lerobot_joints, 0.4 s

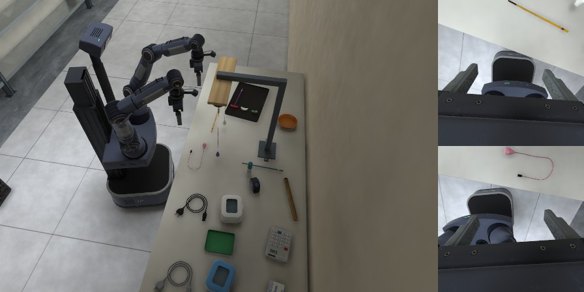R joints -15 5 5 67 -21 114 13, 371 -247 273, 0 0 -100, 0 -100 0, 110. L joints -37 37 -9 37 -13 115 24, 484 61 256, 0 0 -100, 0 -100 0, 110. Torso joints 282. Base. Camera 453 -1295 1334, 7 61 -79, 100 -10 2
{"right_j1.pos": -14.9, "right_j2.pos": 5.3, "right_j3.pos": 5.4, "right_j4.pos": 66.8, "right_j5.pos": -21.1, "right_j6.pos": 113.6, "right_j7.pos": 12.7, "right_grip.pos": 100, "left_j1.pos": -36.7, "left_j2.pos": 37.4, "left_j3.pos": -8.8, "left_j4.pos": 37.1, "left_j5.pos": -13.4, "left_j6.pos": 115.1, "left_j7.pos": 24.5, "left_grip.pos": 100, "t1.pos": 281.5, "forward.pos": 0.0, "left.pos": 0.0, "turn_left.pos": 0.0}

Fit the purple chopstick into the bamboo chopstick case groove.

{"right_j1.pos": -14.8, "right_j2.pos": 5.3, "right_j3.pos": 5.4, "right_j4.pos": 67.0, "right_j5.pos": -21.0, "right_j6.pos": 113.4, "right_j7.pos": 12.7, "right_grip.pos": 100, "left_j1.pos": -36.7, "left_j2.pos": 37.3, "left_j3.pos": -8.8, "left_j4.pos": 37.7, "left_j5.pos": -13.4, "left_j6.pos": 114.7, "left_j7.pos": 24.5, "left_grip.pos": 100, "t1.pos": 287.2, "forward.pos": 0.0, "left.pos": 0.0, "turn_left.pos": 0.0}
